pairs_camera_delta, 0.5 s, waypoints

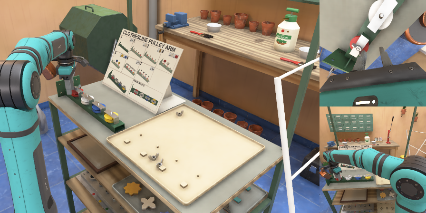R -400 -77 1328, -1 87 49, 4 49 -87, 38. Camera 667, 2 -87 -49

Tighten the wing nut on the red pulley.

position x=+26 y=-14 z=+28 rotation rx=-0.1 ry=-4.8 rz=-2.4 grip=+1
